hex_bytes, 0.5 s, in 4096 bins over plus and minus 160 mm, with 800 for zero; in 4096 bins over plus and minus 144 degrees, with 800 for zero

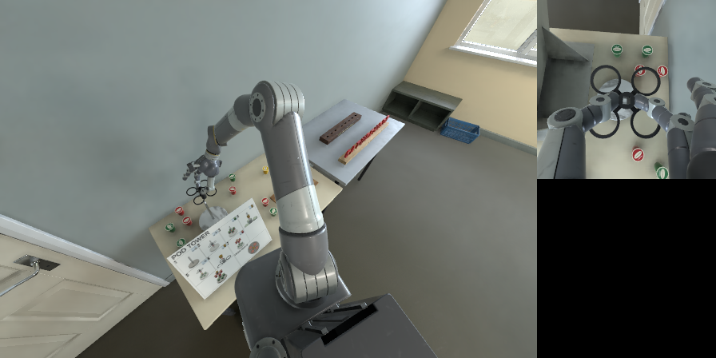R -322 696 498, -42 84 -34, -68 -4 73, 18, tips 0 -22 175, 30 94 177, 0 19 177, -30 94 177. Base. Camera 1818, 0 78 62, 100 0 0

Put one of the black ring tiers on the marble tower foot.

88873884A8048007FAFA5800800800800800800800800800800800800800800800
